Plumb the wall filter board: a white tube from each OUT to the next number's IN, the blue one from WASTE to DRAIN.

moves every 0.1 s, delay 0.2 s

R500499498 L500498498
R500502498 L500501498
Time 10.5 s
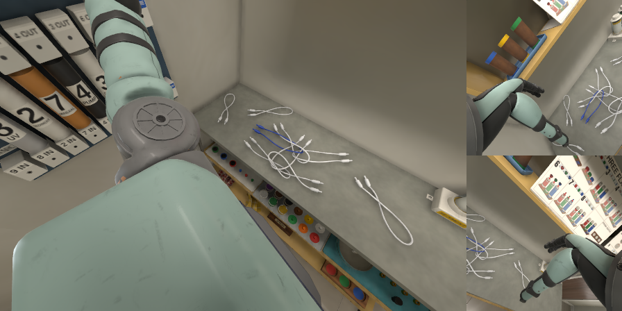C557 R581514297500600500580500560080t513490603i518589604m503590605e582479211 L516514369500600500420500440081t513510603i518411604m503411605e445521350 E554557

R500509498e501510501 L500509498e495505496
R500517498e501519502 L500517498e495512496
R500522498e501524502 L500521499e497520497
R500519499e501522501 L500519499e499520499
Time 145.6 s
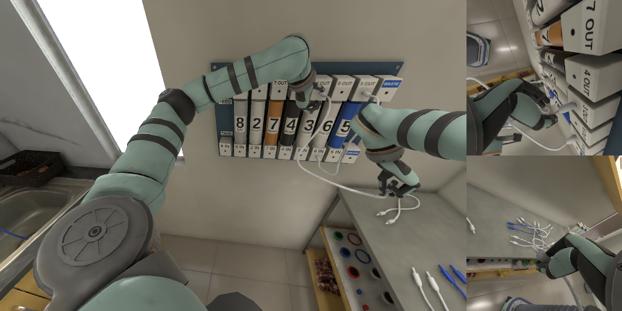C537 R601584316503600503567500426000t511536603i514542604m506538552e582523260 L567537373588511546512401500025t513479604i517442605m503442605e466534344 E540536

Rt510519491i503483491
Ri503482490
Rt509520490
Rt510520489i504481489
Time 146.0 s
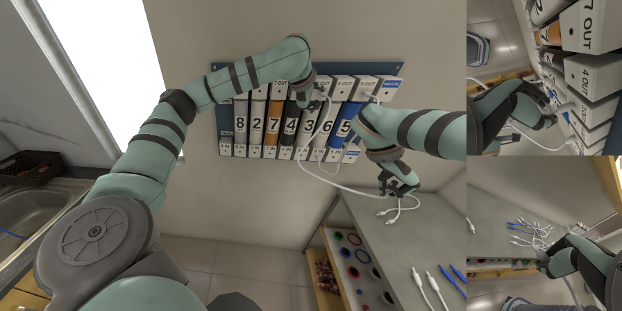C537 R601584316503600503567500426000t512537603i515542604m506538552e582523260 L568537373588510546512401500025t513479604i517442605m503442605e466534344 E540536

Rt510521489
hold
hold
Ri504481490
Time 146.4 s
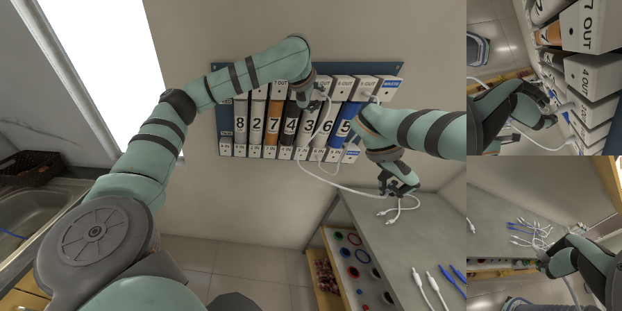C537 R601584316503600503567500426000t512536603i514542604m506538552e582523260 L568537373588510546512401500025t513479604i517442605m503442605e466534344 E540536

Rt511522489 L501498499
L504499501502501500500
L508500503502502501500
L510500504501501501500
Ri504479489 L511500503501500500500
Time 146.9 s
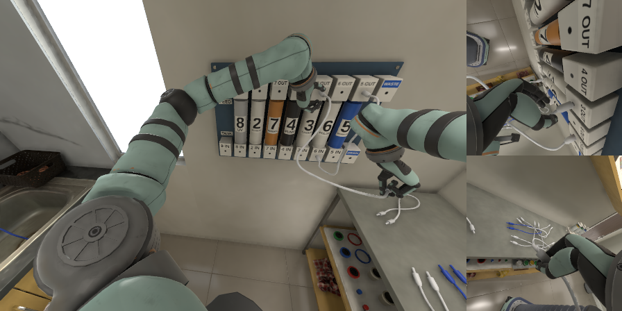C537 R601584316503600503567500426000t513536603i514543604m506538552e582523260 L568537374588510546512401498025t513479604i517442605m503442605e467534344 E540536

L507499501
Rt509521489
Ri505478488
Lt500498500i500503500m500502500
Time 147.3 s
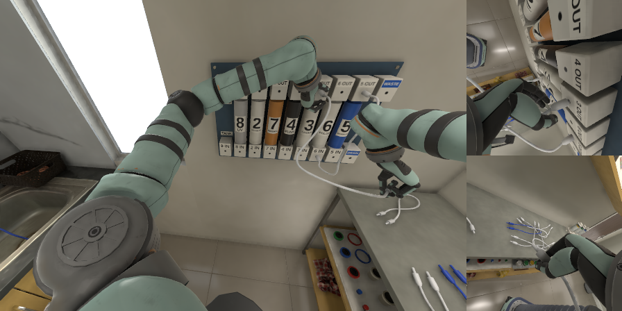C537 R601584316503600503567500426000t514537603i514543604m506538552e582523260 L572538376589510545513401497025t513479604i517442605m503442605e471535344 E540536

Lt500495500i500505500m500505500
Ri505479488 Li500506500
Lt500496500i500506500m500505500
Lt500497500i500506500m500505500
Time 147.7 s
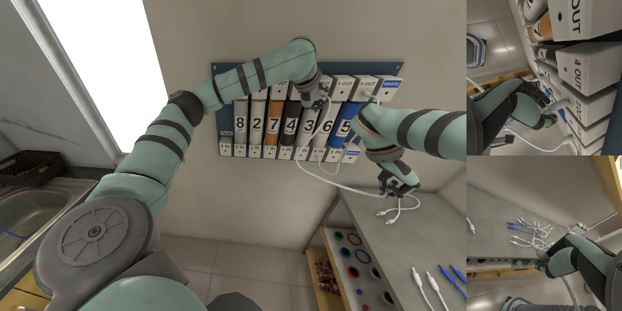C537 R601584316503600503567500426000t514536603i514543604m506538552e582523260 L572538376589510545513401497021t513478604i517445605m503444605e471535344 E540536

Lt500497500i500506500m500505500
Lt500497500i500501499m500505500
Lt499496500i500500499m500505500
Lm500505500
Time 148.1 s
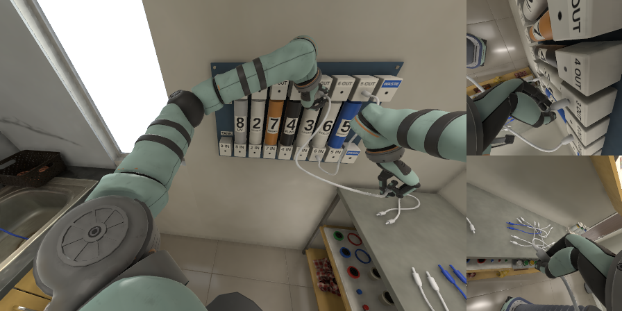C537 R601584316503600503567500426000t514536603i514543604m506538553e582523260 L572538376589510545513401497010t513473604i518451606m503450605e471535344 E540536

Lt500496500m500505500
Lt500496500m500505500
Lt500495500m500506500
Lt500494500m500507499
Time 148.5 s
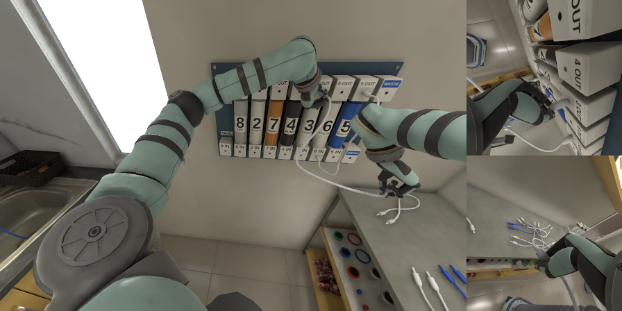C537 R601584316503600503567500426000t515536603i514543604m506538553e582523260 L572538376589510545513401497005t513470604i518450605m503455606e471535344 E540536

Lt500492499m500502498
Lt501493498i500502500m501505498
Lt502486495i500507498m501508496
Lt501489497i500505499m501508497
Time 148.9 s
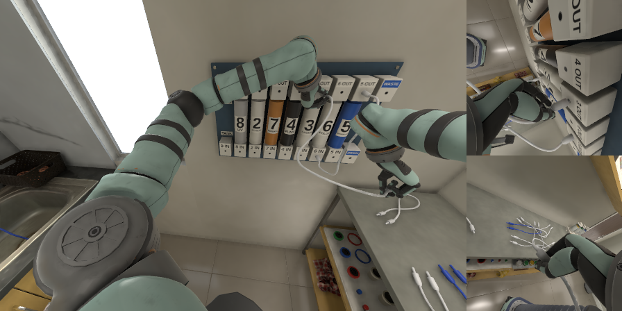C537 R601584317503600503567500426000t515536603i514543604m506538553e582523260 L572538376589510545513401497004t512470606i518450605m503457607e471535344 E540536

hold
hold
Li500504499m500508497
hold
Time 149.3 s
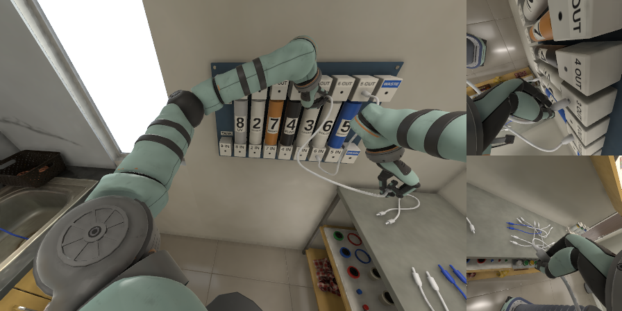C537 R601584317503600503567500426000t515536603i514543604m506538553e582523260 L572538376589510545513401497002t512469606i518452605m504456607e471535344 E540536

Lt501488496
L501498501i499505498
L501499503499499500500
L501499506
L502500510i500504499
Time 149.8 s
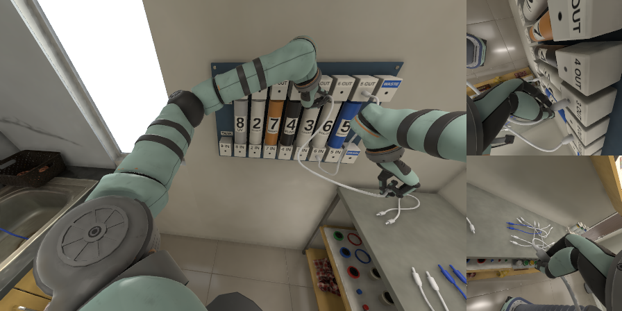C537 R601584317503600503567500426000t515536603i514543604m506538553e582523260 L573538376589510545513401497002t512469606i518453605m502457607e471535344 E540536

L502500513
L502501515
L503502517
L503502518
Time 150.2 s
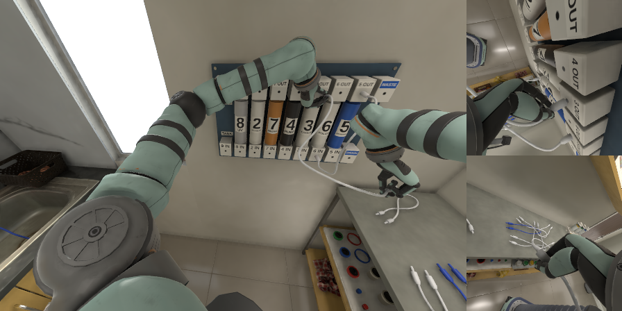C537 R602583317503600503567500426000t515536603i514543604m506538553e582524263 L573538379589510545513401498001t511469606i517452605m502458607e473536346 E540536

L504502518
L505502517
L504501517
hold
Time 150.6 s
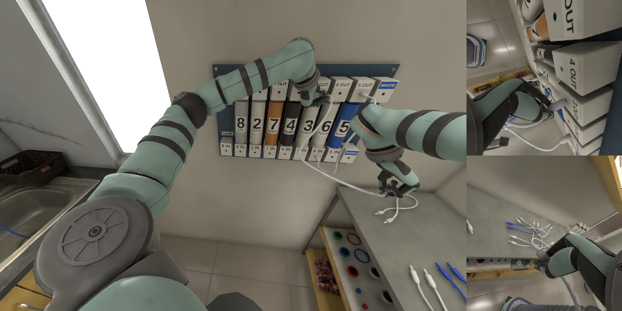C537 R602583318503600504567500426000t515536603i514543604m506538553e583524264 L574537381589510545513401498002t510469605i517451606m502458607e474536347 E540536

Ri505478488 L504501517
hold
hold
L504501517
hold
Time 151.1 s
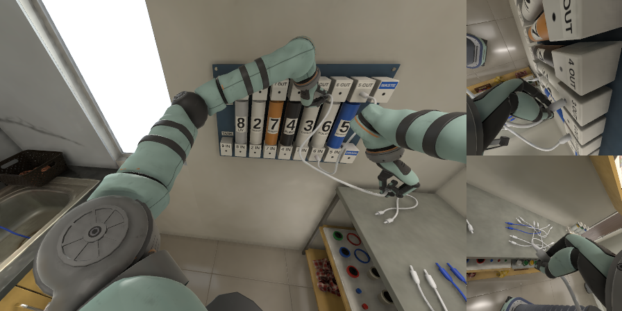C537 R602583318503600504567500426000t515536603i514543604m506538553e583524264 L574537381589511545513401498002t510469605i517450606m502457607e474536347 E540536

hold
Rt507521490
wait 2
Rt507522489 L504502517
L503503518
L503504519
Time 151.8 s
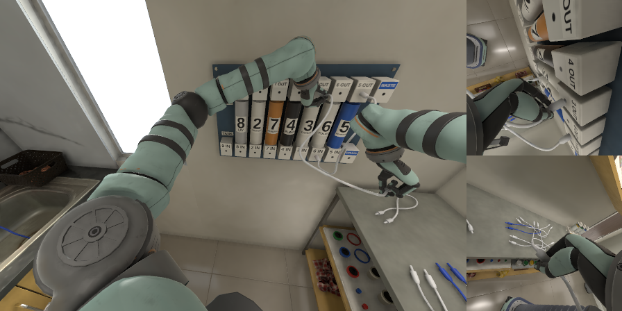C537 R602583318503600504567500426000t515536603i514542604m506538552e583524264 L574537381589511545513401498002t510469605i517450606m502457607e475536347 E540536

hold
L503504519
L503505519
hold
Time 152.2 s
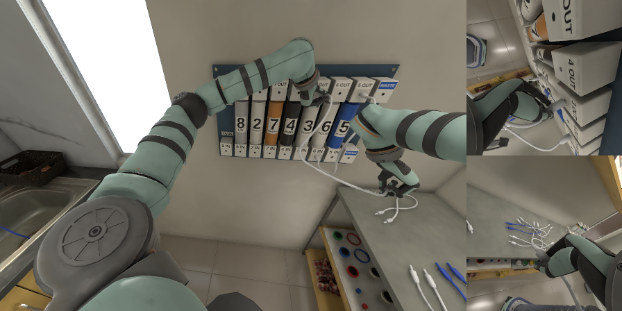C537 R602583318503600504567500426000t515536603i514542604m506538552e583524264 L574537381589510545513401498002t510469605i517450606m502457607e474536347 E540536

hold
L503504518
hold
hold
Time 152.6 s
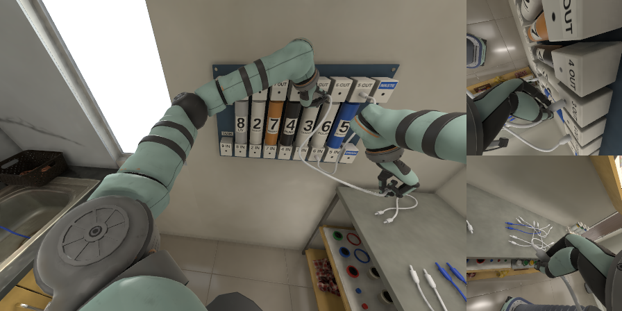C537 R602583318503600504567500426000t515536603i514542604m506538552e583524264 L574538382589510545512401498002t509469605i517450606m502457607e474537348 E540536

L502504519
L502505519
L502505519
L502505519
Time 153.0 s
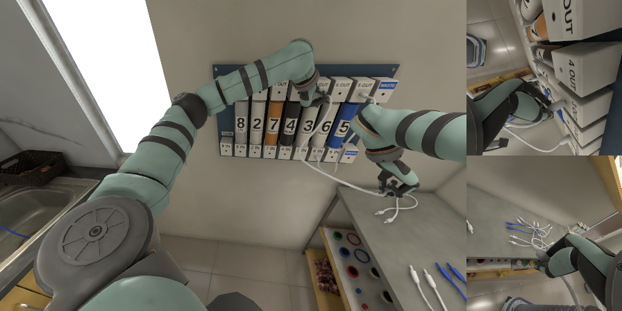C537 R602583318503600504567500426000t515536603i514542604m506538552e583524264 L574538382589510545512401498002t509469605i517450606m502457607e474537348 E540536

Lt504486496i500508497m502508496
L502506519
Lt505484495i500510497
hold
Lt505482494i499511497m501509496
